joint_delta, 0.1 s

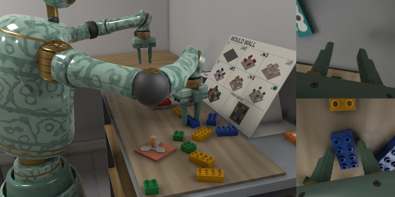R joints 96 56 -81 104 122 -113 -13, 528 -294 29, -1 0 -100, 99 13 -1, 41. L joints 106 49 -80 91 134 -124 -12, 575 284 112, 0 -1 -100, 99 -14 1, 41. Torso joints 186. Base. Camera 63 -1149 459, 32 88 -34, 93 -35 -3

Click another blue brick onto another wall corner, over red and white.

R500501500501501499501465 B500500500
